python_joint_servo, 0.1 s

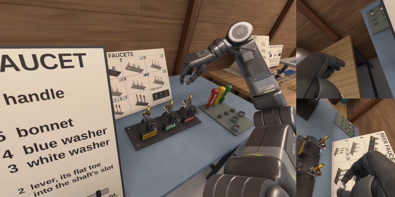R joints 136 97 -85 90 119 -100 -53, 340 -514 213, 21 -1 -98, 55 83 11, 2, tips 15 36 124, 15 61 125, 7 45 63, -10 43 56, -22 42 51. L joints 112 69 -48 132 97 -110 61, 340 268 236, 0 0 -100, -100 0 0, 96, tips 15 12 123, 21 -106 124, 4 -106 125, -13 -107 122, -28 -104 102. Torso joints 195. Base. Head -45 29. Camera 130 -65 436, 55 -61 -57, -69 -71 10
right.servo_j([2.369, 1.698, -1.490, 1.575, 2.085, -1.740, -0.918])
right.gripper.move(0.002)
right.move_thumb(0.015, 0.036, 0.124)
right.move_index(0.015, 0.061, 0.125)
right.move_middle(0.007, 0.045, 0.063)
right.move_ring(-0.010, 0.043, 0.056)
right.move_little(-0.022, 0.042, 0.051)
left.servo_j([1.962, 1.197, -0.845, 2.295, 1.697, -1.926, 1.072])
left.gripper.move(0.096)
left.move_thumb(0.015, 0.012, 0.123)
left.move_index(0.021, -0.106, 0.124)
left.move_middle(0.004, -0.106, 0.125)
left.move_ring(-0.013, -0.107, 0.122)
left.move_little(-0.028, -0.104, 0.102)
torso.move(0.195)
base.move(0.000, 0.000, 0.000)
head.move(-0.778, 0.504)

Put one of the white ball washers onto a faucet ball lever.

right.servo_j([2.468, 1.773, -1.589, 1.524, 2.046, -1.822, -1.044])
right.gripper.move(0.000)
right.move_thumb(0.016, 0.046, 0.121)
right.move_index(0.017, 0.050, 0.122)
right.move_ring(-0.011, 0.042, 0.056)
left.servo_j([1.952, 1.202, -0.848, 2.301, 1.691, -1.918, 1.071])
torso.move(0.198)
head.move(-0.776, 0.504)
